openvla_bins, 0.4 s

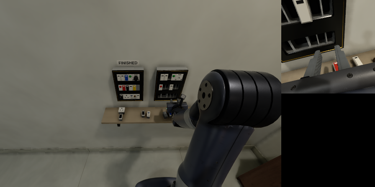R 224 48 723, 16 -34 93, 98 -6 -19, 31. Base. Camera 1459, 0 -77 -64

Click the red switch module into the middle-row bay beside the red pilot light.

137 142 149 71 124 135 72 128 128 128
